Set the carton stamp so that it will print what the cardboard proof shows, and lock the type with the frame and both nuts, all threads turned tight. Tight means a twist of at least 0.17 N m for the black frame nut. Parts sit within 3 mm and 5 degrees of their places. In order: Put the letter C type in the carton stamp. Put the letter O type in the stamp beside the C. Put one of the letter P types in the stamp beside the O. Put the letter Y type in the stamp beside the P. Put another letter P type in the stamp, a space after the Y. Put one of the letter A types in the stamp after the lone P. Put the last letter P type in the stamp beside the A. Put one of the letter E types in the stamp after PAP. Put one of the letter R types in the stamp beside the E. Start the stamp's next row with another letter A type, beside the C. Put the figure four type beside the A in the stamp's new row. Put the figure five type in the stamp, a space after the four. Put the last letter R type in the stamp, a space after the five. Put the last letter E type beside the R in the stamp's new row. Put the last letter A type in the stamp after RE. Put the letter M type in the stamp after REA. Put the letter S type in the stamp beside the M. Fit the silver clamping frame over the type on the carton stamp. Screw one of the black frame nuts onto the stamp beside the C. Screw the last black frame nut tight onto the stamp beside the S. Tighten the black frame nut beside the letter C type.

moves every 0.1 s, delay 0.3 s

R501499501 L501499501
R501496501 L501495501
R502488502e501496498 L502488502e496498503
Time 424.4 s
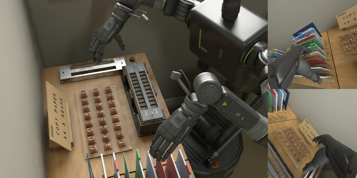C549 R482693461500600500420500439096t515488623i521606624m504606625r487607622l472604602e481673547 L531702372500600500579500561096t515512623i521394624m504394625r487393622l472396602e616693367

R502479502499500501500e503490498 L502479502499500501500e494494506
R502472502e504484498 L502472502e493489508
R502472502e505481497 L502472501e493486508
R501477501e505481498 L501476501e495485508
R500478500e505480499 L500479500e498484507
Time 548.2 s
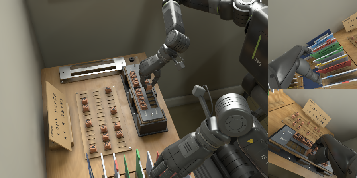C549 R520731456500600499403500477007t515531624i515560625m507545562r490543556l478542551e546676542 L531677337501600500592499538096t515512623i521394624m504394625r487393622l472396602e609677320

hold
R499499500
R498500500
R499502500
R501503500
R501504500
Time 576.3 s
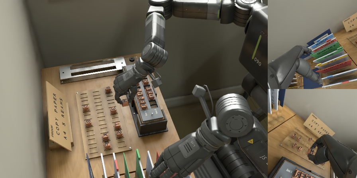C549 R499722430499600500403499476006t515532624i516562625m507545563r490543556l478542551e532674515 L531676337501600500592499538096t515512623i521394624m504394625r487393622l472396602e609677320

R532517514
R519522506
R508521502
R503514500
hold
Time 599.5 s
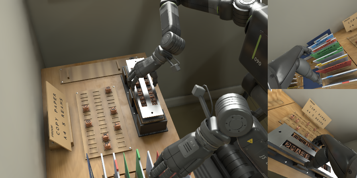C549 R515731455498600502403499476076t515502625i521593626m504593625r488593622l473591609e544675540 L531677337501600500592499538096t515512623i521394624m504394625r487393622l472396602e609677320

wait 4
R501499502498499499500
R500500503497498499500
R500502503
R501502501
R501501500
hold
hold
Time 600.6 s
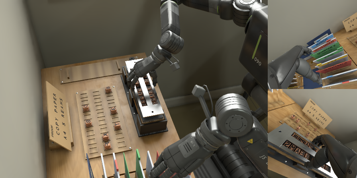C549 R514732456499600499403499474076t515502625i521593626m504593625r488593622l473591609e546675542 L531676337501600500592499538096t515512623i521394624m504394625r487393622l472396602e609677320

hold
R501500500
R501501499
hold
R501500500
R501500500
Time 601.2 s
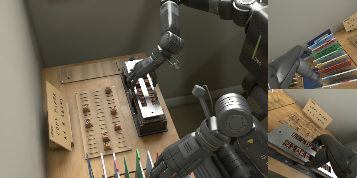C549 R514733456499600499403499474076t515502625i521593626m504593625r488593622l473591609e546676542 L531676337501600500592499538096t515512623i521394624m504394625r487393622l472396602e609677320

R501501500
R501500500
hold
hold
R501500500
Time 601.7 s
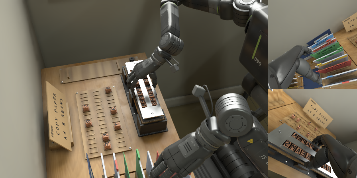C549 R514734456499600499403499475076t515502625i521593626m504593625r488593622l473591609e546676542 L531677337501600500592499538096t515512623i521394624m504394625r487393622l472396602e609677320

R501502500
R501504500
R501504500
R501504500
R501503500
hold
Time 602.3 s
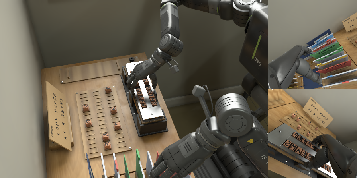C549 R514736456500600499403499475076t515502625i521593626m504593625r488593622l473591609e546677542 L531677337501600500592499538096t515512623i521394624m504394625r487393622l472396602e609677320

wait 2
Rt499519500i500490501m501494500r500497500
R501500500t500501500i500500501m500500501r500500501
Rt500499500i500501500m500501500r500501500l500501500
Rt500499500i500501500m500501500r500502500l500502499
Rt500499501i500502500m500502500r500502500l500503499
Rt500498501i500503500m500503500r500503500l500503499
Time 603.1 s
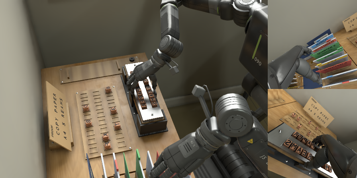C549 R514737456499600499403499475078t515501625i521594626m504594625r488594622l473591609e546677542 L531677337501600500592499538096t515512623i521394624m504394625r487393622l472396602e609677320

Rt500494500i500506500m500506500r500506500l500507497
Rl500508496
Rl500507497
hold
Rt500499500
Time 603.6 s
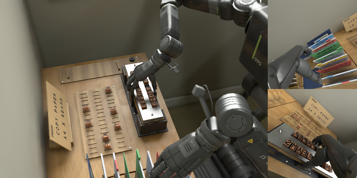C549 R514737456499600499403499474087t515496625i521599626m504598625r487598622l473595607e546677542 L531677337501600500592499538096t515512623i521394624m504394625r487393622l472396602e609677320

hold
R501496500
R501491500
R501484499
R502479499500500499500
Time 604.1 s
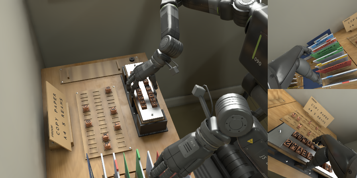C549 R514737456499600499403499474094t515493624i521601626m504601625r487601622l472601604e546677542 L531677337501600500592499538096t515512623i521394624m504394625r487393622l472396602e609677320

R502478499
R501481499
R501487499
R501493500
hold
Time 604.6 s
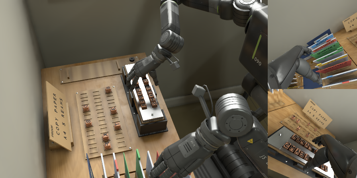C549 R515730456500600499403500475094t515493624i521601626m504601625r487601622l472601604e546675542 L531676337501600500592499538096t515512623i521394624m504394625r487393622l472396602e609677320

hold
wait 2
Rt500498500i501501500m500501500r500493500l500498501
Rt500497499i502503499m501503500r500464493l502479506
Rt500496499i502504499m502504500r502444471l505451497
Rt500497499i502504499m502504500r503451449l507441470
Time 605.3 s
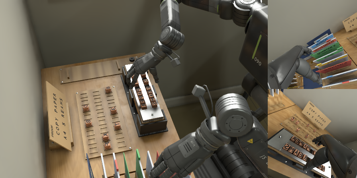C549 R515727456500600499403500475094t515493624i521601626m504601625r487601622l472601604e545674542 L531677337501600500592499538096t515512623i521394624m504394625r487393622l472396602e609677320

Rl504462453
hold
Rt500499500l500500484
Rr500500495l501501494
R501499501t500507502i500497501m500498500r500501495
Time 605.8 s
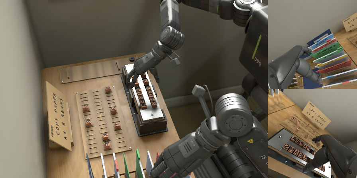C549 R515727456500600499403500475096t515488623i524605625m506606625r490540573l479537570e545674542 L531677337501600500592499538096t515512623i521394624m504394625r487393622l472396602e609677320

R500499508t500513502i500491501m500492500
R498499517t500513501i500488501m500488500l500500499
R496500530t500510500i500490500m500488500
R495500542i500491499m500488500
R493500551i500491500m500488500
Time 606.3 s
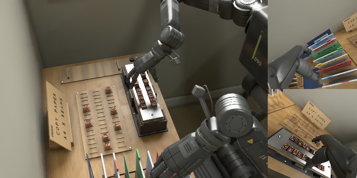C549 R514727457500600499403500474089t515496625i524598626m506601625r490540566l479539560e546673543 L531677336501600500592499538096t515512623i521394624m504394625r487393622l472396602e609677320

R493501556500501500500t500502498i500490500m500488500
R492501558t500507499i500489500m500488500
R492501559t500510500i500489500m500488500
R492501558t500511500i500495500m500495500
R492504556501501501500t500511500i500494500m500495500
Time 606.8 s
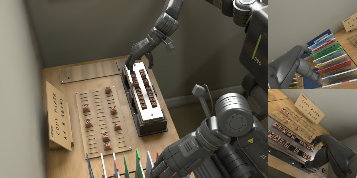C549 R511728480500600499403500475061t515505625i524582626m506581626r490540566l479539560e562669558 L531676337500600500592499538096t515512623i521394624m504394625r487393622l472396602e609677320

R494517545t500506500i500498500m500499500
R496531532t501508499i500492499m500493499r500500499l500500499
R498539516t500501500i500498500m500498500r499500500l501500500
R499536505t500503499i500497499m500498499l501500500
R501529499t500501500i500502500m500502500r500500501l500500501
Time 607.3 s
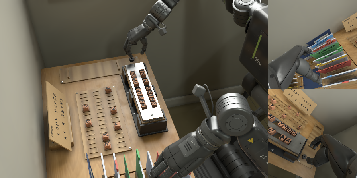C549 R506732506500600500403500476037t515520624i524572626m506572626r490540566l479539560e581662568 L531676337500600500592500538096t515512623i521394624m504394625r487393622l472396602e609677320

R501519498
R501510499
hold
hold
R501499499
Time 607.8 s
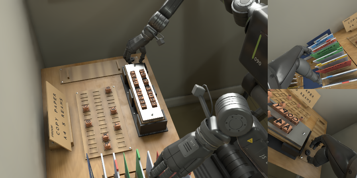C549 R506748509500600500403500476032t515523624i524570625m506570625r490540566l479539560e578664567 L531676337501600500592499538096t515512623i521394624m504394625r487393622l472396602e609677320

hold
R500502499t500501500i500499500
R499508501t501510498i500495499m500496499r500500498l500500498
R499513501t500502500i500499500m500499500r500500499l500500499
R500513499t500510498i499495499m500495499r500500498l500500498
R500509497t499496502i500502501m500501501r500500501l500500501
Rt499496501
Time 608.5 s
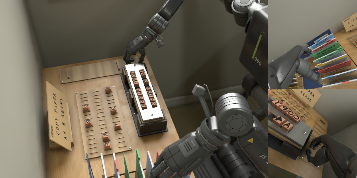C549 R505750509500600500403500476025t516528623i524567625m506569625r490540565l479539559e577665567 L531676337501600500592499538096t515512623i521394624m504394625r487393622l472396602e609677320

hold
R501499500
hold
Rt500503500i500496500m500497500
Rt501505500i500494500m500495500
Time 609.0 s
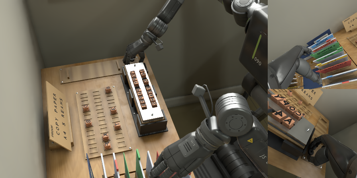C549 R505754509500600500403500476029t515525624i524569626m506569625r490540566l478539560e575666566 L531676337501600500592499538096t515512623i521394624m504394625r487393622l472396602e609677320

Rt500505500i500494500m500495500
Rt500505500i500495500m500495500
Rt500500499i500498500m500499500
Rt502515495i499492497m500493497r500500499l501500499
Rt503529488i498485494m500486493r500500497l501500497
Rt505536483i497481492m499482491
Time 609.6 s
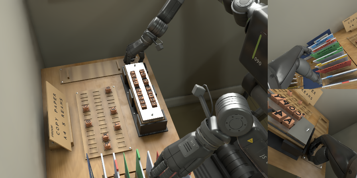C549 R505754509500600500403500476020t515529625i524563626m506564626r490540566l478539560e575666566 L531676337501600500592499538096t515512623i521394624m504394625r487393622l472396602e609677320

Rt505537482m499481490r500500497l501500497
Rt503529488i497486495m499484493r500500497l501501497
Rt502523491i497489496m500486494r500500497
Rt501522492m500487494r500500497l500500498
R501497500t501520493i498491497m500489495r500500497l500500498
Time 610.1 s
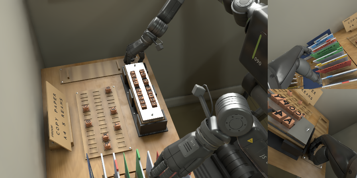C549 R505754509500600500403500476014t516533623i524560625m506563625r490540563l479539557e575666566 L531676337501600500592499538096t515512623i521394624m504394625r487393622l472396602e609677320

R501491500t501518494l500500498
R501482500500499500500t501518494i499492497m499490496r500501498l500501498
R501469500500495500500t501517494
R500458499500489500500r499501499l500501499
R500449499500486500500t501519493m500490495r499501499l500501499e519492508
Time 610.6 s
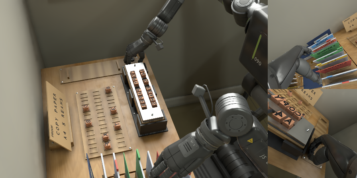C549 R505753509500600500403500476015t516532623i524560625m506563625r491540558l479540553e575666566 L531676337501600500592499538096t515512623i521394624m504394625r487393622l472396602e609677320

R501447495500485500500t501521493i498491497m500488495e517496506
R502459480500485500500t501522492i498490497r500501499
R502476464500485500500i498490496r500502499
R502491459500485500500t501524491i498489496m500487494
R501499464500486500500t501523491
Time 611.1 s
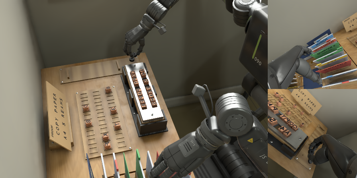C549 R505733509500600500408500460015t516532623i524560625m505563625r490541557l478541551e583662569 L531676337501600500592499538096t515512623i521394624m504394625r487393622l472396602e609677320

R502506477500486500500t501521492i498491496m500488494
R502509488500487500500i498491497
R502507496500491500500
Rt502522492
hold
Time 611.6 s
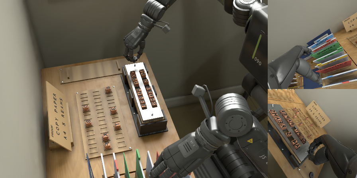C549 R506728493500600500421500438015t515532623i524560625m505563625r490543556l478541551e575664566 L531677337501600500592499538096t515512623i521394624m504394625r487393622l472396602e609677320

hold
R501501498
R501503497
R501504497
R501504498
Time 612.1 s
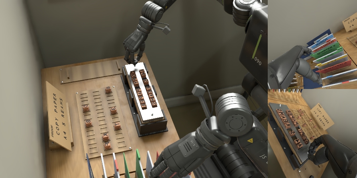C549 R506730492500600500426500432015t515532623i524560625m505563625r490543556l478541551e574665566 L531676337501600500592499538096t515512623i521394624m504394625r487393622l472396602e609677320

R501504499
R501504500
R501503500
R501502499500502500500
R501501499501514500500
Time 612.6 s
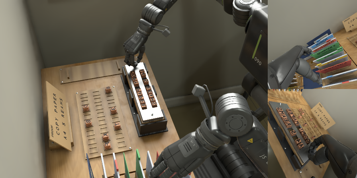C549 R506732491500600500426500432015t515532623i524560625m505563625r490543556l478541551e573665565 L531676337501600500592499538096t515512623i521394624m504394625r487393622l472396602e609677320

R502500499501527500500
R502499500500535500500t501524491i498489496m501486494
R501499500500542500500t502527489i498487495m500484493
R501500499500548500500t503530487i497485494m500482492
R501500499500553500500
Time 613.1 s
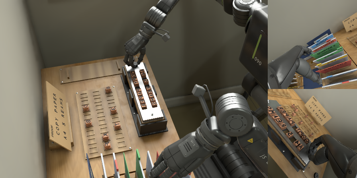C549 R506734491500600501413500452015t515532623i524560625m505564625r490543556l478541551e572666565 L531676337501600500592499538096t515512623i521394624m504394625r487393622l472396602e609677320

R501499500500557500500
R501499500501560500500t504529487i498486494m499483492e455517464
R502500500501561499500t504528488i498487495
R502500500501561499500t504527489m499484493
R503500500500562499500e466508459
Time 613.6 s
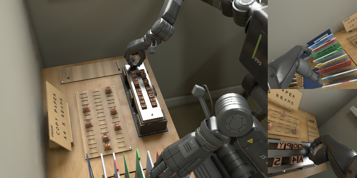C549 R506733490500600499407500536015t514533623i523560625m507564625r490543556l478541551e560671557 L531677337501600500592499538096t515512623i521394624m504394625r487393622l472396602e609677320

R504500499500561499500t503526489i498488495e469489462
R504500499501560499500t503525490e473477466
R503499499500561499500t502524490e478478469
R503499499500561499500t501525490e485480477
R503500498499562499500e490478483
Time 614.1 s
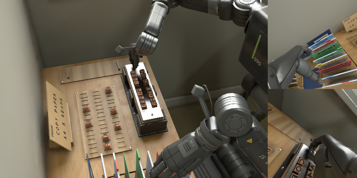C549 R505734491499600500484500599015t516533623i524561625m507564625r490543556l478541551e542675537 L531677337501600500592499538096t515512623i521394624m504394625r487393622l472396602e609677320

R503500498499561499500e494475488
R503499498498562500500e497479494
R503499498498562500500
R503499497498562500500
R503499497498562500500
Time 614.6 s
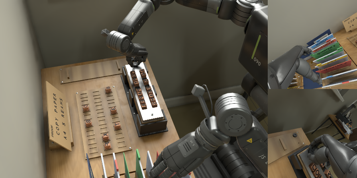C549 R505734491500600501577499563015t516532624i524560625m507563624r490543556l478541551e535663527 L531676337501600500592499538096t515512623i521394624m504394625r487393622l472396602e609677320

R502499497498561500500i497489496m499486494
R502499497499562500500
R502499497499561501500
R501499497499561501500
R501499497498562501500
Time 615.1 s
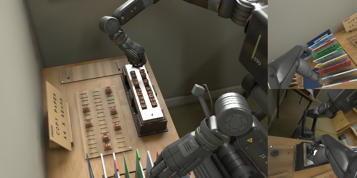C549 R506734492500600501593500464015t516531624i524560624m507563624r490543556l478541551e540663535 L531676337501600500592499538096t515512623i521394624m504394625r487393622l472396602e609677320

R501499497498562501500
R500499497498552501500
R500499498498529501500
hold
R499499498499502501500
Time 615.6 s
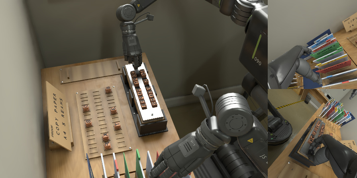C549 R506734491501600501517501401015t515531624i523559624m507563624r490543556l478541551e557664555 L531676337501600500592499538096t515512623i521394624m504394625r487393622l472396602e609677320

hold
hold
R500499498t502523491i499492497m499489495
Rt500510497i499497499m500495498
Rt500499500i500501500m501500500
Rt500499500m500501500
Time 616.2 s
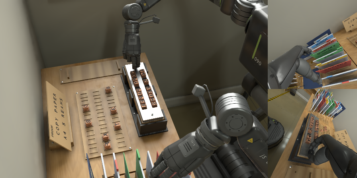C549 R506734491501600500501500400015t515531624i524559624m506563624r490543556l478541551e562665559 L531676337501600500592499538096t515512623i521394624m504394625r487393622l472396602e609677320

Rt500499500i500502500m500502500
Rt500499500i500502500m500503500
Rt500497500i500505500m500505500
Rt500496500i500506501r500500503l501498503
Ri500506501r500499504l500498505
Rr500498507l500499504
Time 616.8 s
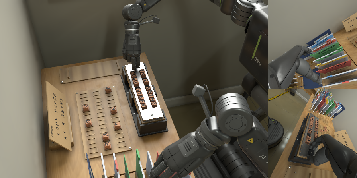C549 R506734491500600500501500400022t515527624i524562624m507566625r490543556l478541551e562665559 L531676337501600500592499538096t515512623i521394624m504394625r487393622l472396602e609677320

Rt501500500l500500502
Ri500501500r500500503l500500502
R501498500500499500500m500500501r500500502
R501499500501481500500r500500502
R501499500501459500500r500499502l501500502e470497477
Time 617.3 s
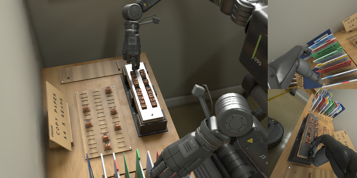C549 R506734491500600500501500400030t515524624i524569625m507569625r490541563l478540556e562665559 L531676337501600500592499538096t515512623i521394624m504394625r487393622l472396602e609677320

R500499499500444500500
R499498498500440500500r500499501
R500498498500438500500l500500501
R501499499500439500500e466497458
R502499499500439500500m500501500
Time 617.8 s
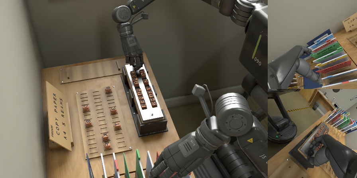C549 R506734491500600500554500416030t515524624i524569625m507569626r490540566l479539558e553664551 L531677337501600500592499538096t515512623i521394624m504394625r487393622l472396602e609677320

R501498499501439500500
R502499499501439500500
R501499499501439500500
R501499500501439500500e493491485
R501499500501439500500
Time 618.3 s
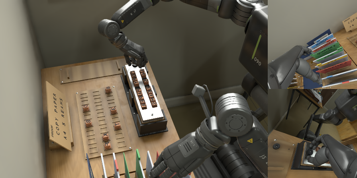C549 R506734491500600499600500505030t515524624i524569625m506569625r490540566l478539559e538663532 L531676337501600500592499538096t515512623i521394624m504394625r487393622l472396602e609677320

R502499500500440500500
R502499499500440500500
R502498499500440500500e506488510
R501499500500440500500
R501499500500440500500
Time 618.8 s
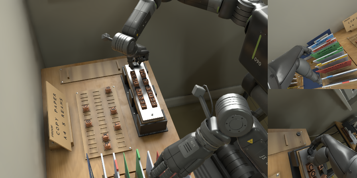C549 R506734491500600500545500589030t515524624i524569625m506569625r490540566l478539559e535660526 L531677337501600500592499538096t515512623i521394624m504394625r487393622l472396602e609677320

R502500501500439500500
R502499500500439500500
R502499500500440500500e536510546
R501499500499439500500
R501498501499439501500
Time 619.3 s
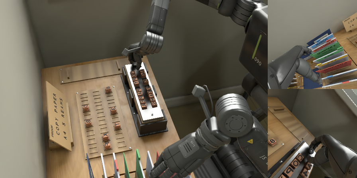C549 R506734490501600500445500584030t515524624i524569625m506569625r490540566l478539559e541656536 L531677337501600500592499538096t515512623i521394624m504394625r487393622l472396602e609677320

R500498501499444501500
R500499501500448501500
R500499501500452500500
R500498501499457500500
R499498501499461500500
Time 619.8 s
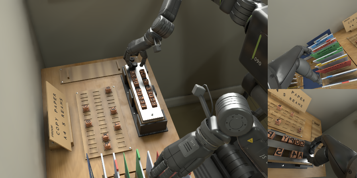C549 R507734490501600500400501498030t515524624i524569625m506570625r490540566l478539559e562662558 L531676337501600500592499538096t515512623i521394624m504394625r487393622l472396602e609677320

R499498501499466501500
R499498500499478501500
hold
R501499500500498500500
hold
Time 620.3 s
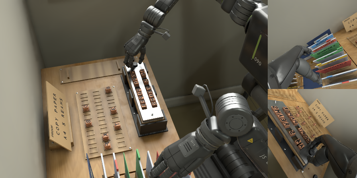C549 R506734491500600500424500435030t515524624i524569625m506569625r490540566l478539559e572665565 L531676337501600500592499538096t515512623i521394624m504394625r487393622l472396602e609677320

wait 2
R500498501t500505500i500495500m500494500
R499498502t500510500i500490500m500489500
Rt500505499i500498499m500497499
R500498500t501516495i499494497m500493496r500501498l501500498
Rt503529488i498488495m499487493r500500497
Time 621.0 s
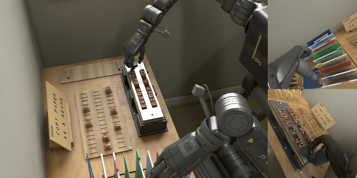C549 R506734491500600500426500432028t516525624i524568625m506568625r490540566l478539559e573665565 L531676337501600500592499538096t515512623i521394624m504394625r487393622l472396602e609677320

R500498500500500501500t504536482i497482493m499482491r500500497l501500497
Rt504534484i497483494r500500497
R500498499500502500500t504535483i497481494m499481492r500500497l500500498
R501498499500514500500i498481493m499481491r500500497l500500498
R501498499501527500500r500500497l500500498
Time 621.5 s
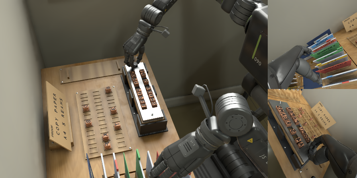C549 R506734492500600500426500432015t516533623i524563624m506563624r490540563l479540557e573665565 L531676337501600500592499538096t515512623i521394624m504394625r487393622l472396602e609677320

R501499500500535500500t504536482i497482493r500500497l500501498
R501499499500540500500
R501498499500545500500r500501498l500501498
R500498499500550500500
R500499499500555500500e457497470
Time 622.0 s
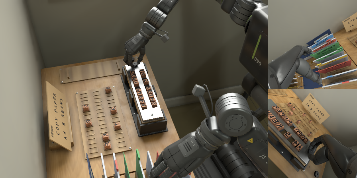C549 R506734491500600500410500457015t516532623i525562624m507563625r490540559l479540554e572665564 L531676337501600500592499538096t515512623i521394624m504394625r487393622l472396602e609677320

R500499499500559500500m499482491r499501499l500501499
R501499499500561500500
R500499499500561500500e458498456
R500499499500561500500t505536482r500502499
R501499499500561499500e471498461
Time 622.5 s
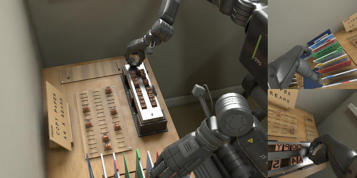C549 R506734491500600500409500542015t515532623i524562625m507563625r490541557l478541552e555663553 L531676337501600500592499538096t515512623i521394624m504394625r487393622l472396602e609677320

R501499499500562499500e476489463
R501499500500562499500e481485467
R501498500500562500500e486487473
R501498500499561500500t506535482i497484493
R501498500499560500500e497503494
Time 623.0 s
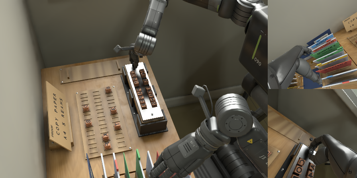C549 R505734491499600500490500599015t514532623i524561625m508563625r490543556l478542551e539662533 L531677337501600500592499538096t515512623i521394624m504394625r487393622l472396602e609677320

R501499500499561500500
R501499500500560500500
R501498500500561500500t506535482i496483493
R501498500500560501500
R501499500500560501500
